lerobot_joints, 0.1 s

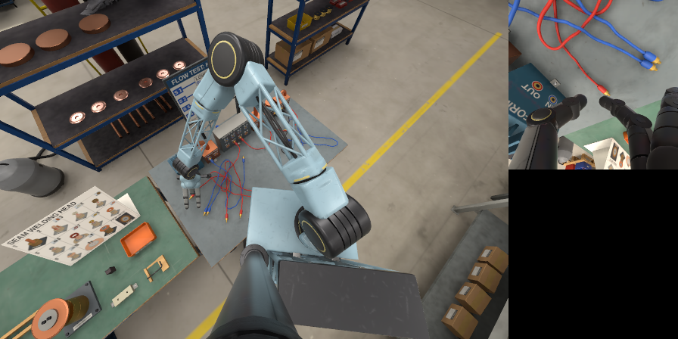R joints -36 65 40 114 -93 28 -47, 253 585 115, -3 19 -98, -98 -19 -1, 21, tips 0 -23 176, 30 122 159, 0 21 178, -30 125 157. Torso joints 784. Base. Head 5 68. Camera -4 210 1060, 38 4 -92, 10 -100 0
{"j1.pos": -35.7, "j2.pos": 65.5, "j3.pos": 40.4, "j4.pos": 113.6, "j5.pos": -93.4, "j6.pos": 28.1, "j7.pos": -46.7, "grip.pos": 14, "thumb_x.pos": 0.0, "thumb_y.pos": -23.1, "thumb_z.pos": 175.8, "index_x.pos": 30.3, "index_y.pos": 122.1, "index_z.pos": 159.4, "middle_x.pos": 0.0, "middle_y.pos": 20.7, "middle_z.pos": 178.4, "ring_x.pos": -30.3, "ring_y.pos": 124.5, "ring_z.pos": 156.9, "t1.pos": 783.8, "forward.pos": 0.0, "left.pos": 0.0, "turn_left.pos": 0.0, "pan.pos": 5.5, "tilt.pos": 67.5}

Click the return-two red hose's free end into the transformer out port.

{"j1.pos": -36.3, "j2.pos": 66.8, "j3.pos": 42.5, "j4.pos": 110.5, "j5.pos": -82.6, "j6.pos": 31.7, "j7.pos": -69.0, "grip.pos": 13, "thumb_x.pos": 0.0, "thumb_y.pos": -23.2, "thumb_z.pos": 175.7, "index_x.pos": 30.3, "index_y.pos": 125.6, "index_z.pos": 155.9, "middle_x.pos": 0.0, "middle_y.pos": 20.8, "middle_z.pos": 178.3, "ring_x.pos": -30.3, "ring_y.pos": 124.4, "ring_z.pos": 157.1, "t1.pos": 783.3, "forward.pos": 0.1, "left.pos": 0.0, "turn_left.pos": 0.0, "pan.pos": 5.3, "tilt.pos": 67.5}
